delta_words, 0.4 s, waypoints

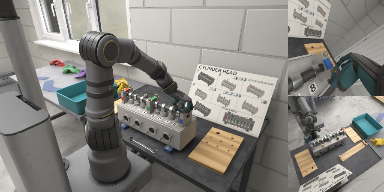R 144 459 751, 1 100 0, 94 -1 -35, 3, tips 13 28 91, 17 49 92, 5 38 52. Base. Camera 1433, -2 44 90, 100 5 0

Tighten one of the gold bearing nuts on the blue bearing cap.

R up 6 tipaway 0 open 8t500494500i498507500m500500502 B500500500
